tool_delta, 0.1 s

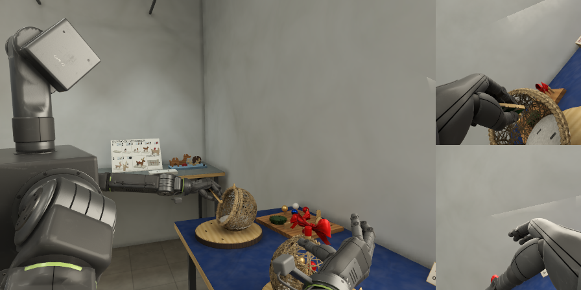R 187 202 502, -1 -9 100, 92 -40 -3, 81, tips 13 -10 103, 18 89 104, 3 90 105, -11 90 102, -24 88 86. L -5 313 1120, 66 71 24, -73 68 -3, 1, tips 12 -32 104, 20 -45 105, 5 -46 105, -8 -36 47, -18 -35 43. Base. Camera 473, 0 10 100, 100 2 0

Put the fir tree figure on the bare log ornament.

R500500500500500500500 L492529543496497488499t502482493i498510496m500508496r500501500l500500500 B500500500
